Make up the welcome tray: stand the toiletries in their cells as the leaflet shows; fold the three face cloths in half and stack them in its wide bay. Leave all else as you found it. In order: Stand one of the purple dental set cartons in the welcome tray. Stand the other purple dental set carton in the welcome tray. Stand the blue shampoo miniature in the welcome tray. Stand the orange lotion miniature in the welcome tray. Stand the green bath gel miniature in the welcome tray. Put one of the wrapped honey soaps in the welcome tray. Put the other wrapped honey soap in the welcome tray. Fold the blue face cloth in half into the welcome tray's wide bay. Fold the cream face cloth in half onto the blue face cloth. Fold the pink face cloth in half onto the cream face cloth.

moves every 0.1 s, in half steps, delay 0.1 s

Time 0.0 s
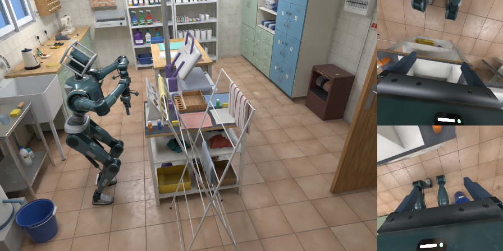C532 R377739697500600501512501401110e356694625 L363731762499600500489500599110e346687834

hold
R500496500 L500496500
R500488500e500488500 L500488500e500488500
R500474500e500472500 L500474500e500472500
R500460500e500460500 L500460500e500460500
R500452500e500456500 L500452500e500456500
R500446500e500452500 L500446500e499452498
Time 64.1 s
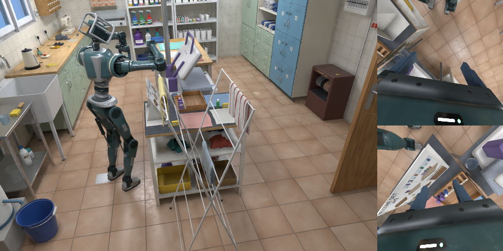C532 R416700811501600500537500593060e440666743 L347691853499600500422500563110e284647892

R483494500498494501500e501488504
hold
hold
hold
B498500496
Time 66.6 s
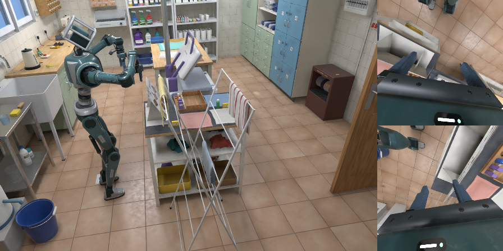C532 R393698736500600499569501572060e391664665 L353691801499600500456500590110e313647864

B499489497
B499487497
B499485497
B499484496
B498483496
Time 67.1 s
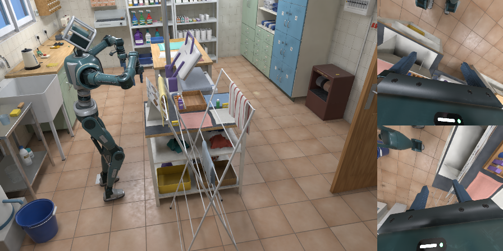C532 R395698729500600499570500571060e392664658 L356691794499600500457500590110e316647858

B498482496
B498480495
B499479495
B498478495
B498476494
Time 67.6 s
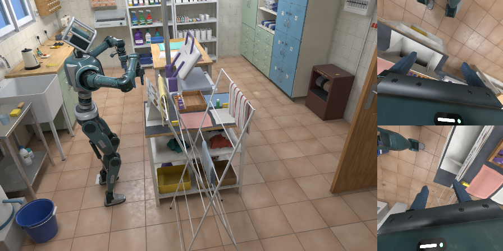C532 R398698717500600499571500570060e394664647 L360691783499600500459500591110e321647848

B498475494
B498474494
B497473494
B497472493
B497471493
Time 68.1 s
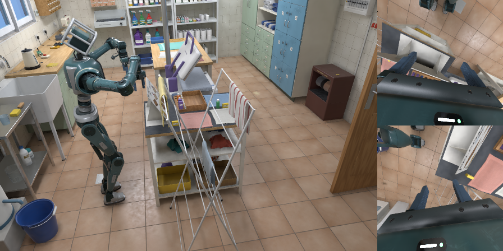C532 R402698702500600499573501569060e397664632 L366691769499600500461500592110e328647835

B498470493
B497468493
B497467492
B497466492
B497466492
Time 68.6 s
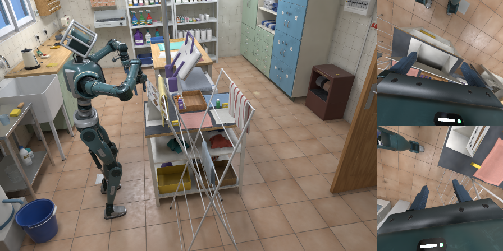C532 R407698683500600499575500567060e399664614 L372691751499600500463500593110e336647818

B497465492
B497464491
B497463491
B496462491
B496462491
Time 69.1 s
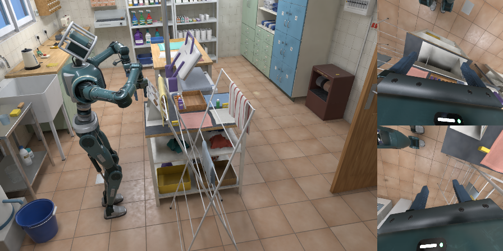C532 R412698662500600499577500564060e402664593 L379691731499600500466500594110e345647799

B496461491
B497460491
B497460491
B496460490
B496459490
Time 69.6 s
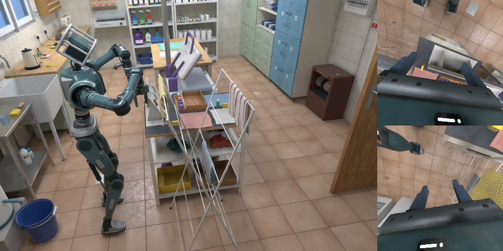C532 R416698638500600499579501562060e404664570 L386691708499600500469500595110e354647778

B496459490
B496458490
B496457490
B496457490
B496458490
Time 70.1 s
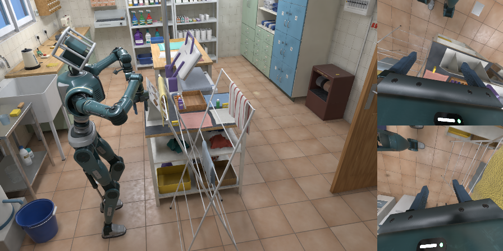C532 R420698613500600499581500559060e405664545 L392691684499600500473500596110e363647755

B496458490
B496457490
B496457490
B496457490
B496457490
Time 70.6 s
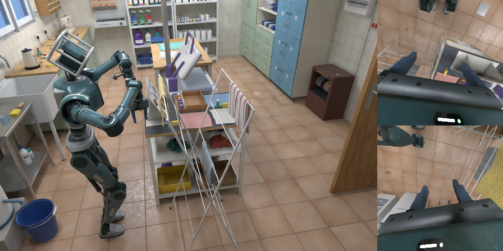C532 R422698587500600499583500556060e405664520 L397691659499600500476500597110e371647731

B496457490
B496456490
B496457490
B496458490
B496458490
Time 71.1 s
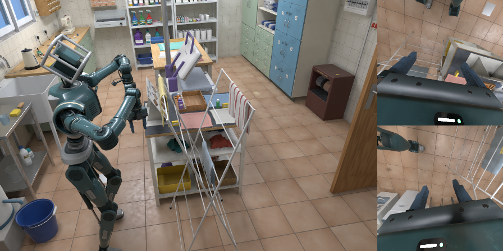C532 R424698561500600499585500553060e405664494 L402691633499600500480500598110e378647707

B497459490
B496458490
B496459490
B496459490
B497460491
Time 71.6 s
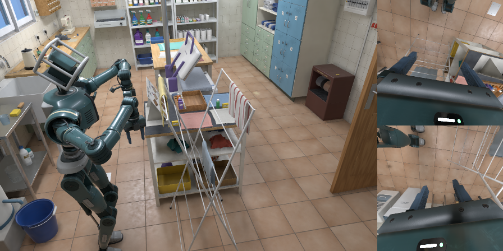C532 R425698535500600499587500549060e403664470 L405691609499600500484500599110e384647683

B497460491
B496461491
B496461491
B496462491
B497463491
